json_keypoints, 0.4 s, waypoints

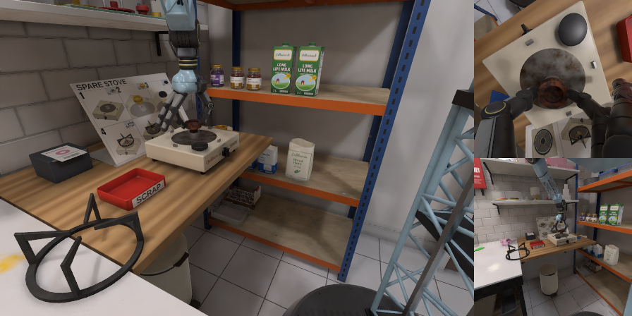R 618 -400 135, 0 0 -100, 77 63 0, 51, tips 0 -38 176, 30 112 167, 0 36 178, -30 112 167. Base. Camera 379 395 379, 9 -90 -43, -99 -10 1
{"arm": {"points": [619.0, -400.4, 255.4, 591.2, -422.9, 135.5, 645.7, -378.1, 135.2], "thumb": [0.0, -38.2, 175.5], "index": [30.3, 112.4, 166.8], "middle": [0.0, 35.6, 177.7], "ring": [-30.3, 111.9, 167.1]}, "base": [0.0, 0.0, 0.000]}

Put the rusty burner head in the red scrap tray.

{"arm": {"points": [644.0, -337.5, 269.5, 621.9, -355.7, 149.6, 665.7, -319.8, 149.4], "thumb": [0.0, -14.3, 168.6], "index": [30.3, 98.8, 174.3], "middle": [0.0, 0.0, 165.6], "ring": [-30.3, 98.8, 175.2]}, "base": [0.3, 0.0, 0.000]}
